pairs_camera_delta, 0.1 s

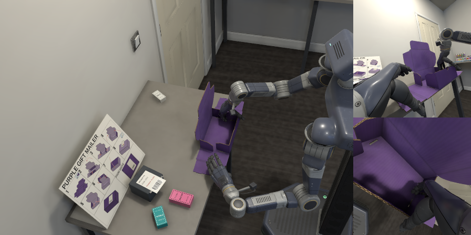R 292 8 1955, 47 58 67, -84 5 55, 86, tips 14 -10 124, 20 89 125, 6 93 125, -14 88 122, -28 91 108. L 209 223 1742, 4 -28 96, 59 78 20, 96, tips 15 12 123, 21 -106 124, 4 -106 125, -12 -107 122, -28 -104 103. Base. Camera 2377, -9 -67 -74

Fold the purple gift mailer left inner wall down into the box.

R: position x=+3 y=+6 z=+8 rotation rx=+0.0 ry=+1.3 rz=-1.7 grip=-1 thumb thumb_x=+1 thumb_y=+4 thumb_z=+1 index index_x=+1 index_y=+4 index_z=+0 middle middle_x=-2 middle_y=+1 middle_z=+0 ring ring_x=+2 ring_y=+1 ring_z=+0 little little_x=+0 little_y=+0 little_z=+0 | L: position x=+1 y=+23 z=-12 rotation rx=+5.9 ry=-10.6 rz=+6.2 thumb thumb_x=+0 thumb_y=-1 thumb_z=+1 index index_x=+0 index_y=+0 index_z=+0 middle middle_x=+0 middle_y=+0 middle_z=+0 little little_x=+0 little_y=-1 little_z=+0 | base forward=+0 left=+0 turn_left=+0.0
